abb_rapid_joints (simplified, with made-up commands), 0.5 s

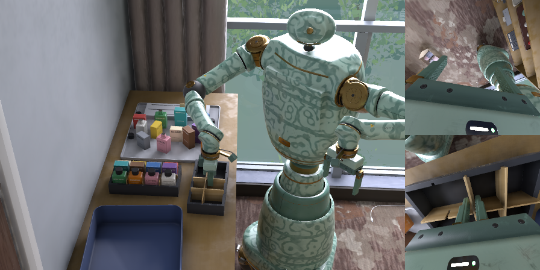R joints 71 22 -81 91 100 -107 -32, 473 -76 51, 0 0 -100, 73 68 0, 14. L joints 36 99 -28 143 127 -102 80, 284 358 217, 0 0 -100, 0 -100 0, 110. Torso joints 327. Base. Camera 1517 1092 1352, -53 -62 -57, -76 65 0
T_ROB_R: MoveAbsJ [71.0,22.0,-81.3,90.8,100.1,-107.4,-31.6], v10, fine, tool0;
T_ROB_R: g_MoveTo 14.2;
T_ROB_L: MoveAbsJ [36.4,99.2,-28.1,142.9,127.4,-101.7,79.8], v10, fine, tool0;
T_ROB_L: g_MoveTo 110.0;
Set_torso [327.3];
Set_base [0.0,0.0,0.0];

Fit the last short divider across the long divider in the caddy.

T_ROB_R: MoveAbsJ [78.8,28.4,-81.2,101.1,111.3,-113.2,-24.8], v150, fine, tool0;
T_ROB_L: MoveAbsJ [36.3,99.0,-27.9,143.0,127.5,-101.9,80.1], v10, fine, tool0;
Set_base [-0.1,-0.1,0.0];
